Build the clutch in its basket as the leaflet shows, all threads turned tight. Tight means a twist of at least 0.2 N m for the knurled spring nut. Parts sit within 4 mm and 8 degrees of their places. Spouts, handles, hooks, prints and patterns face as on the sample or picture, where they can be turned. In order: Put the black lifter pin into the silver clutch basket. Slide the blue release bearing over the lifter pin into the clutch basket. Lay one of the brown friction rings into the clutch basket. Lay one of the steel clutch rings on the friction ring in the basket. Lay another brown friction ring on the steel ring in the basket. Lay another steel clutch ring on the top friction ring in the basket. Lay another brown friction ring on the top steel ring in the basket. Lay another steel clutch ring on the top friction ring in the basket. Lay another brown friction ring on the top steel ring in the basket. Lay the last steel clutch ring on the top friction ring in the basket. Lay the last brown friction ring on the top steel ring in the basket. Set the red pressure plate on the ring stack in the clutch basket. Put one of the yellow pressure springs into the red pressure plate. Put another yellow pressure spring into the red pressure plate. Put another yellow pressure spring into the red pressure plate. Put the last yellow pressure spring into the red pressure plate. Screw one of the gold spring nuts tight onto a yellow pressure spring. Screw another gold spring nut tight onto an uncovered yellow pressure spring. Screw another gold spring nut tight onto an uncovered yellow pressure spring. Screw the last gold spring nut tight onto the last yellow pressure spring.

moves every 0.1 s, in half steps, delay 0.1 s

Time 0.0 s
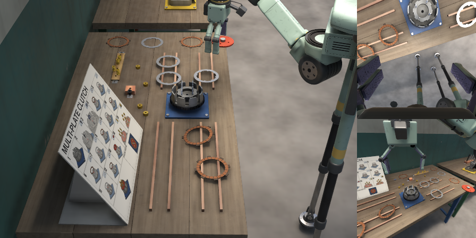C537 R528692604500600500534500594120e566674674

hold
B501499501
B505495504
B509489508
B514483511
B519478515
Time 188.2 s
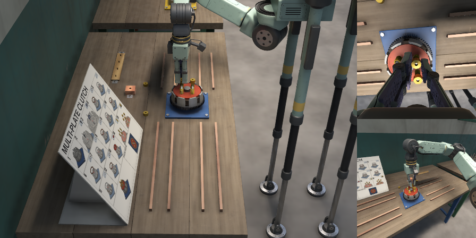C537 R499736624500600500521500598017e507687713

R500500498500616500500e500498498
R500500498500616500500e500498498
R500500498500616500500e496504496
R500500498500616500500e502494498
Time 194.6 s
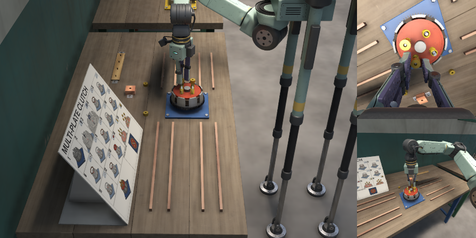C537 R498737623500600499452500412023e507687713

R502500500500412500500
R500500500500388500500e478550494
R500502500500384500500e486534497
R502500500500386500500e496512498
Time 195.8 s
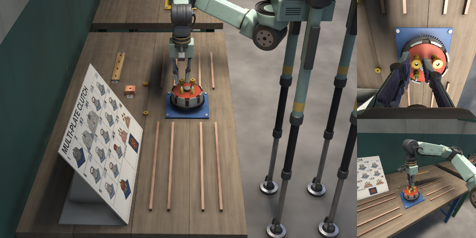C537 R499737624500600500600500509023e504695712

R500500502500384500500e502496500
R500500500500382500500e500502500
R498500500500382500500e500498500
R498500500500384500500e500500500
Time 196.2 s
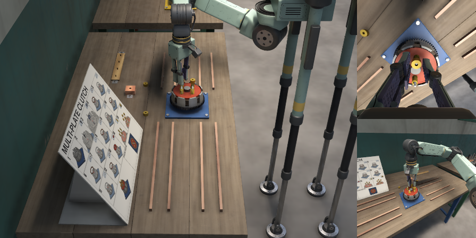C537 R499737624500600500560500580023e504695712

R498500500500384500500e502494500
R500500500500386500500e500502500
R500500500500392500485e498504498
R500500500500428500500
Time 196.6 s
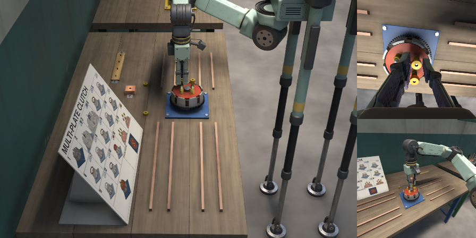C537 R498737624500600500481500598023e504694712

R500500500500474500500
R500500502500540500500
R500500502500588500500e518458506
R500500502502612500500
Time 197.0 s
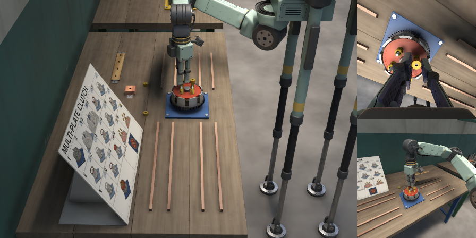C537 R498737624500600500461501592017e504694712

R502500500500618500500
R502500500500618500500e508482499
R502500500500618500500e504492500
R502500498500614500500e500498498
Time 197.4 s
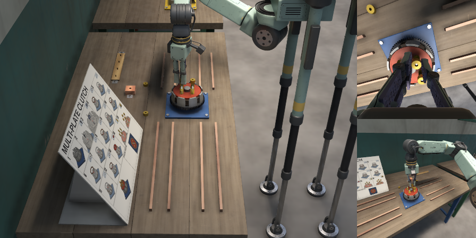C537 R498737624500600500542500591017e508686714

R502500498500614500500e496504498
R500500498500614500500e498502498
R500500498500616500500e494508496
R500500496500616500500e500496496
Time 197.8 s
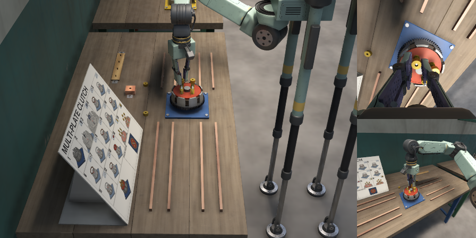C537 R499737624500600500595500531017e508686714

R500500496500618500500e498500496
R498500496500614500500e500498498
R498500496500618500500e496506498
R498500496500616500500e500496498
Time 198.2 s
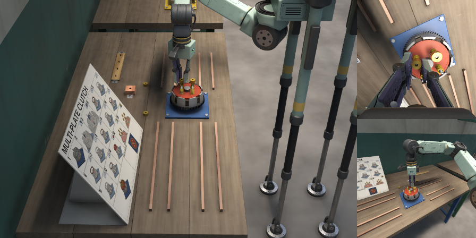C537 R499737624500600500587500450017e508686713

R496500496500616500500e498500498
R496500496500618502500e498504500
R496500498500618502500e500500500
R496500498498618502500e500502502
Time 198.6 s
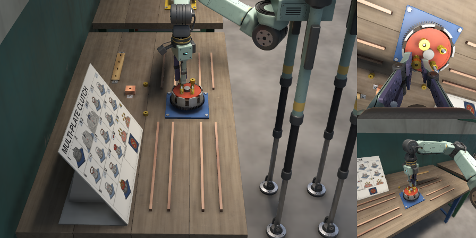C537 R499737624501600501521500402017e508686713

R496500500500610502510e502498502
R498500500500576502506
R498500500500534500500
R500500500
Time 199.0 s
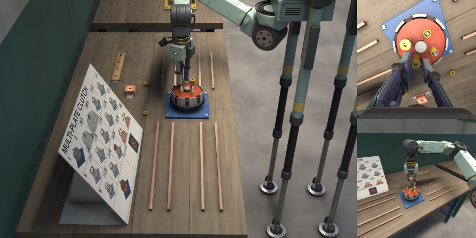C537 R498737624500600500452500412023e508686713

hold
hold
hold
hold
R500500498500450500500
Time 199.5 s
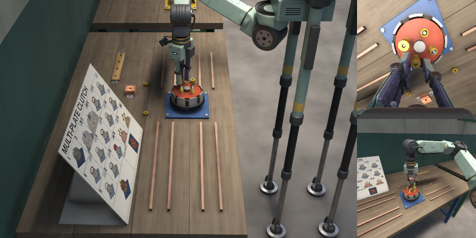C537 R498737624500600500448500414023e508685713

R500500498500400500500
R500500498500376500500e474554494
R502500500500376500500e480544494
R502500500500378500500e492518497
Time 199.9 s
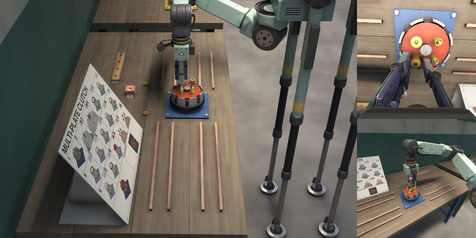C537 R498737623500600500514500401023e505692712

R502500500500378500500e498506500
R502500500500374500500e500500500
R500500500500378500500e504492502
R500500502500378500500e502496500
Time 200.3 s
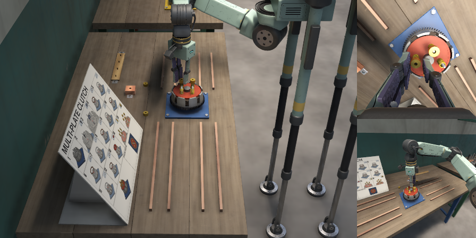C537 R499737624500600500586500448023e504695712

R500500502500378500500e500500500
R500500500500376500500e498506500
R500500500500386500485e498506500
R500500500500422500500
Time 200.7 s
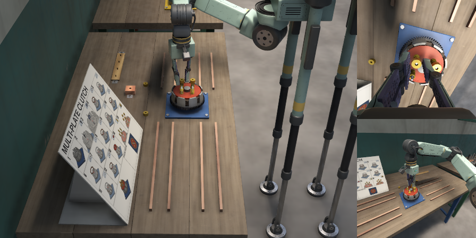C537 R499737624500600500595500532023e504695712

R500500500500474500500
R498500500500536500500
R498500500500582500500
R500500498500606502500
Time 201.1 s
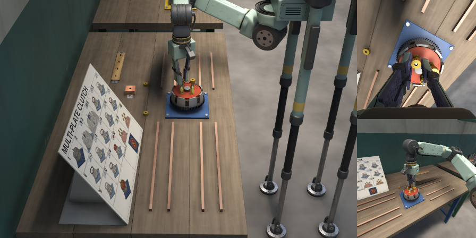C537 R499737624501600500593500538017e504694712

R498500498500614502500
R500500498500612500500e512474501
R500500500500608500500e508484503
R500500500500570500500
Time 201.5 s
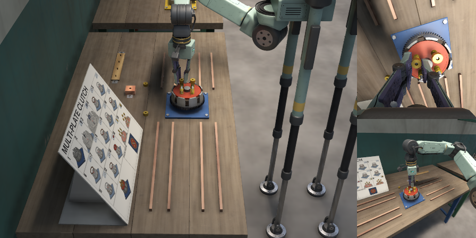C537 R499737624500600500592500462017e508687713

R500500500500530500500
hold
hold
R498500498500550500500e494510497
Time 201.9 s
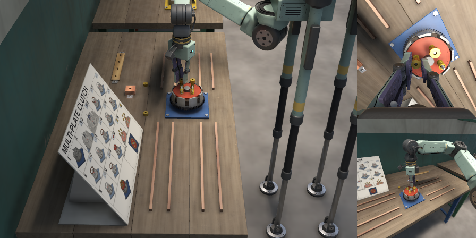C537 R499737624500600500582500443016e508685713

R498500498500600500500e496506498
R498500498500624502500e498502498
R498500498500626502500e500502502
R500500498500624500500e502496502
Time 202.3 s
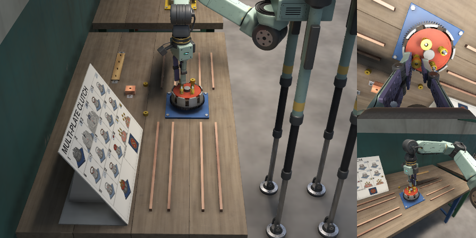C537 R498737624500600500530500404017e508686713

R502500498498618500500e498504500
R498500498500578502500e496508500
R498500498500530500510
R498500498500508500505
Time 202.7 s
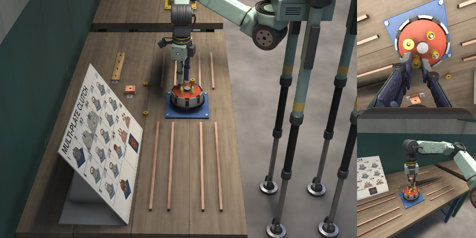C537 R499737624500600500465500406017e507687713

hold
hold
hold
hold
R502488500
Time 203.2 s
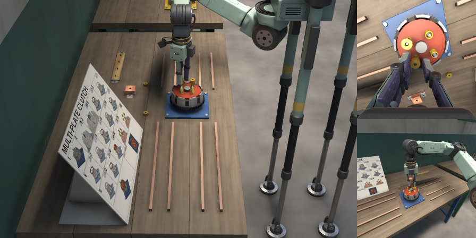C537 R498737623500600500463500407022e507687713

R498474500500496500500
R483466491500482500500
R464468479500464500500
R441490467500442500500
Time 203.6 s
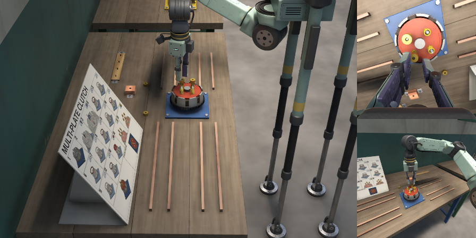C537 R496732622500600500472500404022e507686712

R423518457500422500500
R414542453500412500500
R410556450500410500505
R414566453500412502500
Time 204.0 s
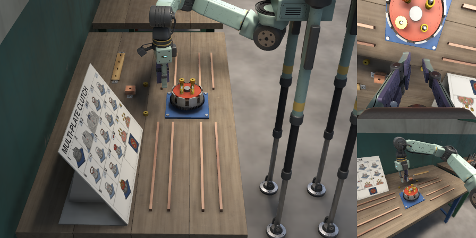C537 R480736613501600500527500404022e501693701

R423572457500422502500
R448570470500446502500e483552464
R471566484498470502500e489542485
R488550495498488502500e496530504
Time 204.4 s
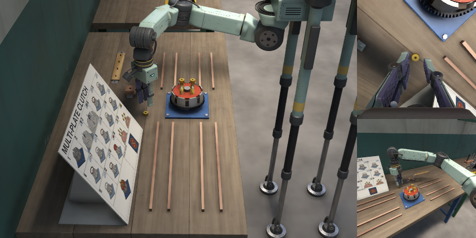C537 R467750605501600501568500426027e496704689

R496536500
R500520500500500502500
hold
hold
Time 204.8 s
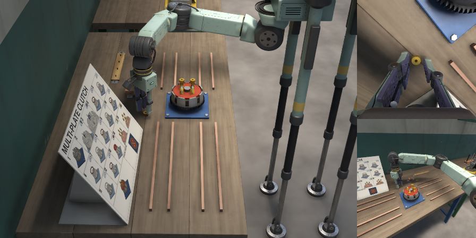C537 R466757605500600500570500429027e495708690

hold
R500506500
R500512500
R500516500
R500516500
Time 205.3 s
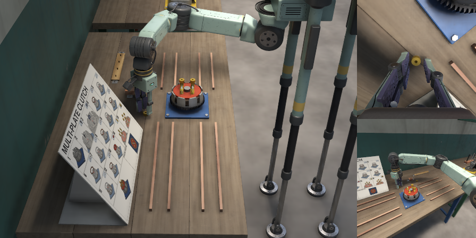C537 R466758605500600500570500429027e495709690

R500512500
R500506500
hold
R500500500500500500482
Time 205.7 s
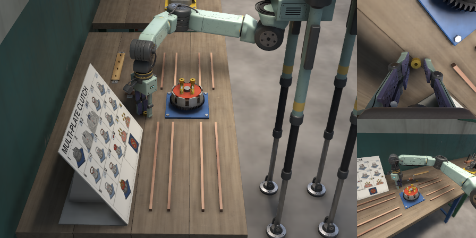C537 R466760605500600500570500429027e495710690

hold
hold
hold
hold
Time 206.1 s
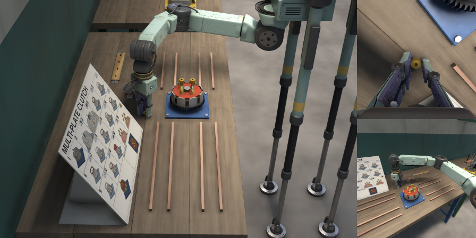C537 R466760605500600500570500428017e495710690

hold
hold
hold
hold
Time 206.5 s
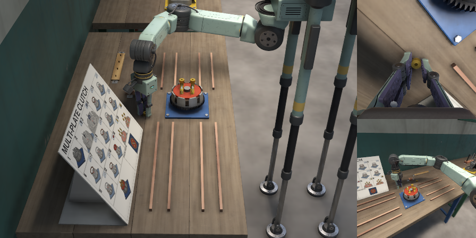C537 R466760605500600500570500428017e495710690

hold
R500488500
R502472500500496500500
R510448497500478500500
R519434494500456500500
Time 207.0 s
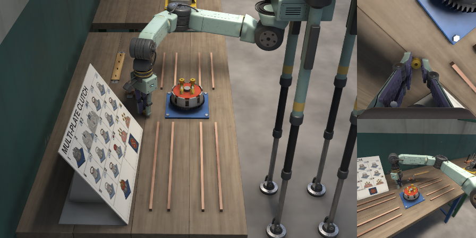C537 R466758605500600500571500429016e495709690

R529434490500432500500e508454497
R535444491500414500500e508456497
R537458493500408500500e504474494
R537466493500408500500e504484498
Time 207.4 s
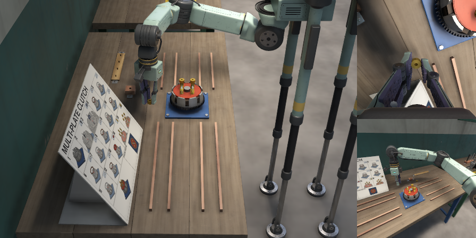C537 R472745604500600500594500467016e496700689

R537472495502408498500e508472501
R536474497502406498500e508474503
R536478499500406500500
R536480501500406500500
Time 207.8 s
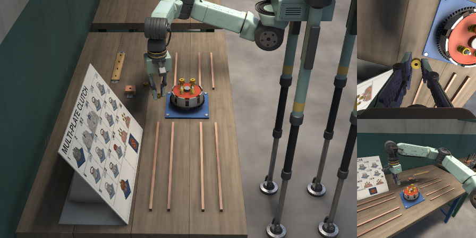C537 R479738603500600500594500533016e498695689

R536482503500404498500e505484506
R536484503500406498500e505482506
R534484505500408500500
R534486507500406500500e503496508
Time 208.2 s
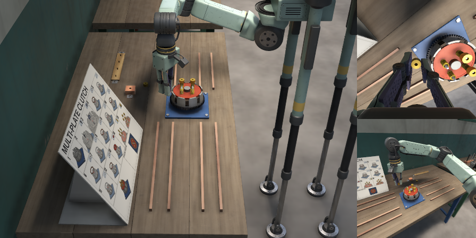C537 R487734603500600500552500585016e498693691

R533488509502406498500e507486511
R535488511502406500500
R535490513500404500500e501502512
R531492515500406498500e505494516
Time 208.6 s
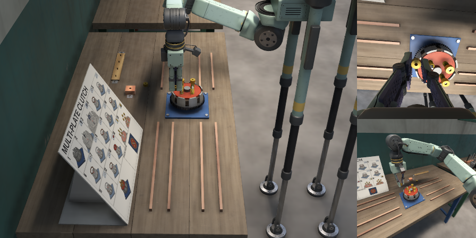C537 R494732605500600500486500599016e499693692

R531494517500408498500e503500514
R533494517500408500500e505498516
R535496519500404500500e506496519
R532498521502406500500e501508516
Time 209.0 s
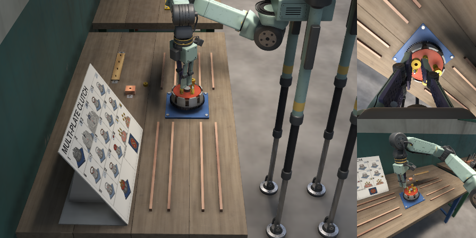C537 R501730608500600499427500569016e500692696

R526502520502416500500e495522512
R523506518500430498500
R517508513500450498500
R511510509500468500500
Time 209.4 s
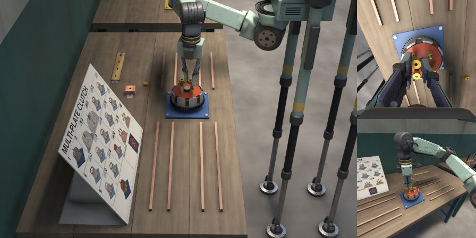C537 R507730613500600500401500515016e499696699

R504506502502486500500
hold
R500500500500500500500
hold
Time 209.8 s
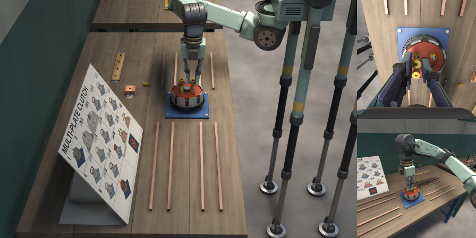C537 R508732614500600500400500500016e499698699

hold
R500504500500498500500
R500508500500496500500
R500512500500496500500
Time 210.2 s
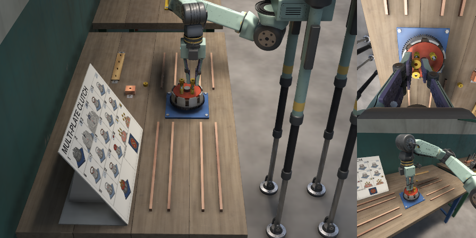C537 R508732614500600500400500500016e499698699

R500514500
R500516500
R500516500
R500510500
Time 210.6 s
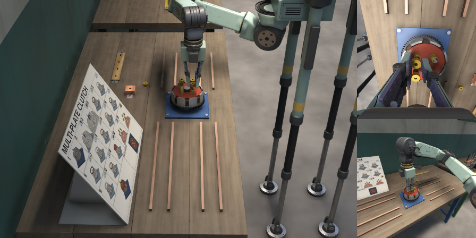C537 R508735614500600500400500498016e499700700

R500506500
hold
hold
R500500500500544500500
R500500500500590500500
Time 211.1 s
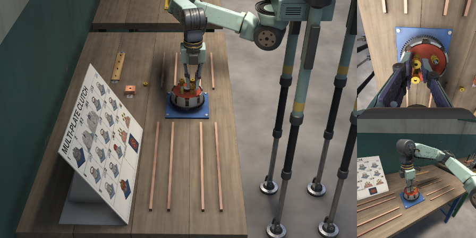C537 R508736614500600500400500498016e498701700

R500500500500612500500
R502500500500616500500
R502500500500614500500
R502500500500614500500e523448512
